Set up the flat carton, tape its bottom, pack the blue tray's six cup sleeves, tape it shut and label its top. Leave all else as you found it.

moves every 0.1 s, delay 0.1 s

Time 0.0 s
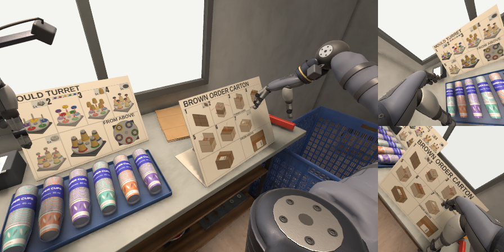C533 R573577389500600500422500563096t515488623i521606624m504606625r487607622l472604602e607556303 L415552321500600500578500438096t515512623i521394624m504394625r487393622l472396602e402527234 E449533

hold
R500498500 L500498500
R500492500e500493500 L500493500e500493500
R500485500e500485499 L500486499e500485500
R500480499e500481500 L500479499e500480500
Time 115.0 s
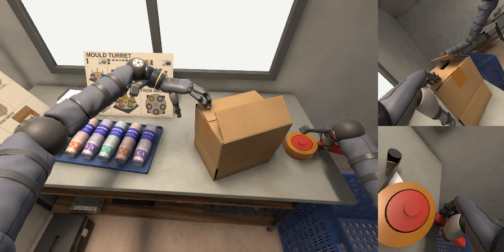C546 R634644357529596493542494590017t513529625i521561626m504560624r488559621l471557609e613609258 L502604365545588486413547513096t515510624i521396625m504395625r487395622l472398603e418579313 E504546

R493505486502523503500 Lm500523502
R493505487502523503500t505530488i500485494l501500500
R491504487502523503500
R489504488502523503500
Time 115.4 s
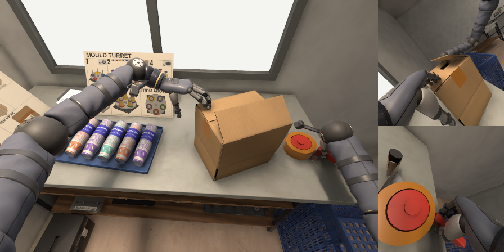C546 R631646350520597488572494570016t514529625i522561626m504560624r488559621l471558610e608613259 L502604365545588486413547513096t515510624i521396625m504395625r487395622l472398603e418579313 E504546

R488504489501523503500e488507508 Lm500523501
R487504491501523503500i498486495l500499499
R486504492502523502500
R487503493502521502500
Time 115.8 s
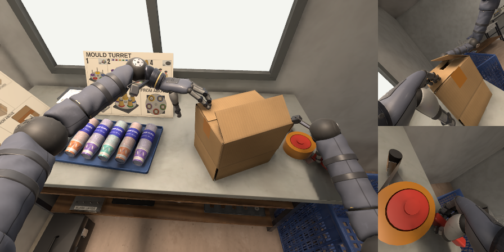C546 R625647344512598485591495540016t514529625i521561626m504560624r488559621l472557609e602617262 L502604365546588486413547513096t515510624i521396625m504395625r487395622l472398603e418579313 E504546

R490502495501516502500
R493501497501510501500
R497501500500505501500
R499501501
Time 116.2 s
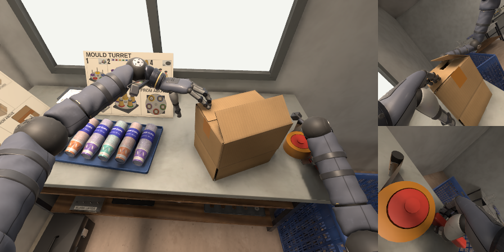C546 R621648342507599486598496520016t514530625i521562626m504560624r488559620l472557609e597619265 L502604365546588486413547513096t515510624i521396625m504395625r487395622l472398603e418579313 E504546

hold
Rt505530488i500484494r500498499l501499500
hold
hold
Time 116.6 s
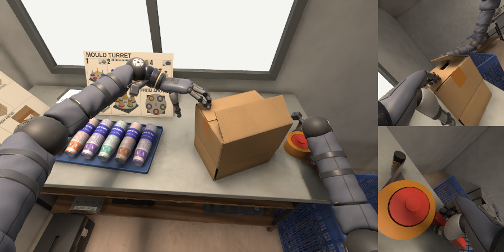C546 R621648342506599485598497519016t515530625i522562626m504560624r488559620l472556609e597619265 L502604365546588486413547513096t515510624i521396625m504395625r487395622l472398603e418579313 E504546

R500501502
hold
R500501502 Lm501523501
hold
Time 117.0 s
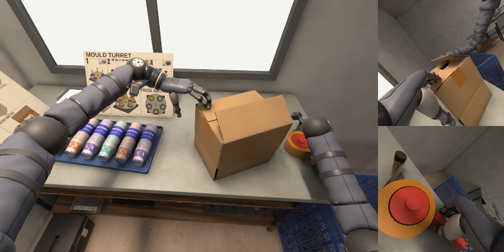C546 R621648342506599485598497519016t516530625i522562626m504560624r488559620l473556609e597619265 L502604365546588486413547513096t515510624i521396625m504395625r487395622l472398603e418579313 E504546

hold
Re505497499
Re515490498
Re523483498
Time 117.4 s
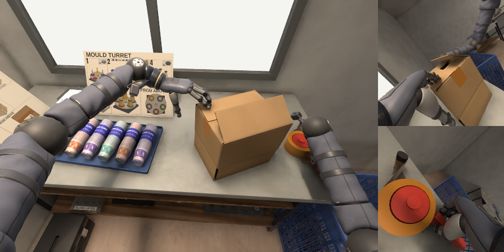C546 R621648342506599485598497520016t516530624i522563626m504560624r488559620l473556609e597619265 L502604365546588486413547513096t515510624i521396625m504395625r487395622l472398603e418579313 E504546

Re525480499
Rt502529488r500499500e524478500
Re522477501
R499501502e520477502
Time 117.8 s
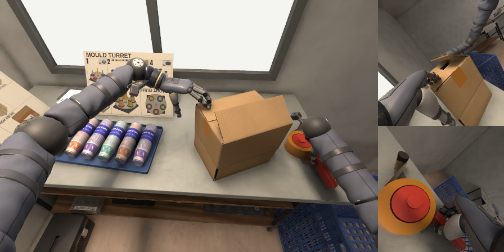C546 R621648342506599485598497519016t516530624i522563626m504560624r488559620l473556609e608610265 L502604365546588486413547513096t515510624i521396625m504396625r487395622l472398603e418579313 E504546

Re519476503 Lm500523501
Re517476503
R500500501t501528489i498482493r500498499e514476503
Re512476504
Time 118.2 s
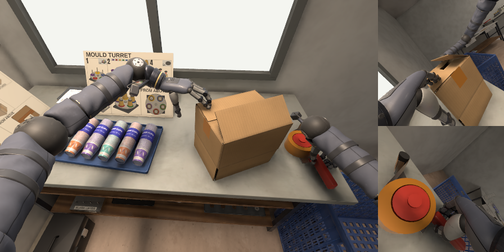C546 R621648342506599485598497519016t516531624i522563626m504560624r488559620l473556609e616600266 L502604365546588486413547513096t515510624i521396625m504396625r487395622l472398603e418579313 E504546

Re511476505
Re509477507
Re508477506
Re507477505
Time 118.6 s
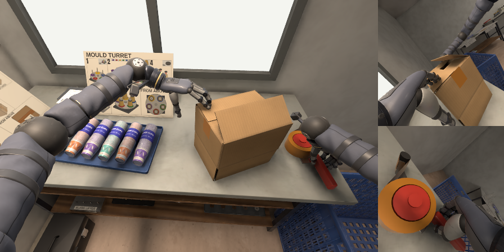C546 R621648342506599485598497519016t516531624i521563626m504560624r488558620l473556609e620589269 L502604365546588486413547513096t515510624i521396625m504396625r487395622l472398603e418579313 E504546

Re505477507
Re504478506
R500501501e503477507
Re501478509
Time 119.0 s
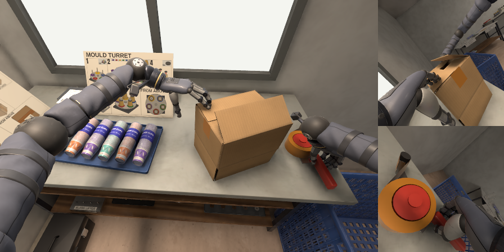C546 R621648342506599486598497519016t516531624i521563626m504560624r488558620l473556609e623579272 L502604365546588486413547513096t515510624i521396625m504395625r487395622l472398603e418579313 E504546

Rt500528489i499481493r500499500e500479508 Lm500523500
Re499480508
Re498477509
Re497478509
